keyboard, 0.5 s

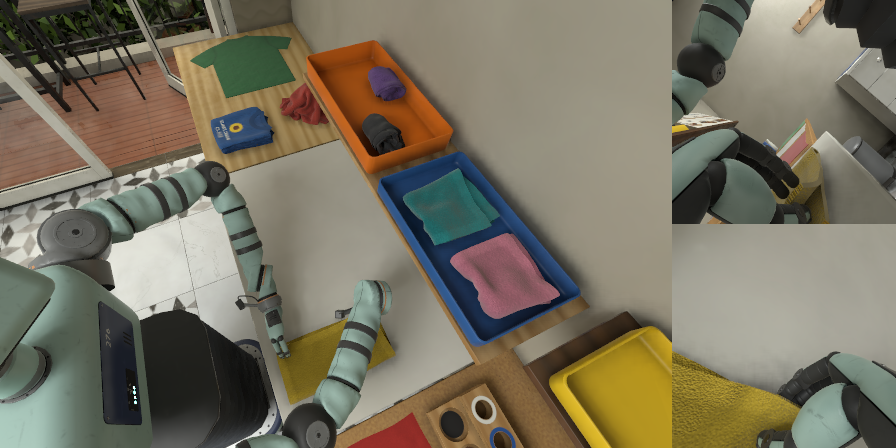R 88 890 223, 7 90 -44, 1 44 90, 18, tips 12 24 104, 18 54 105, 4 54 105. L -131 890 132, 25 81 -54, -34 59 73, 16, tips 13 -25 105, 18 -53 105, 4 -53 106. Base. Camera 1696, 1 86 51, 100 -1 0

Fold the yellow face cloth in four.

R> d1 r1 w16 i5 e3 z4 thumb 1 0 0 index 0 1 0 middle 0 1 0 L> a8 r4 w18 z7 thumb 0 2 0 index 0 -2 0 middle 0 -3 0
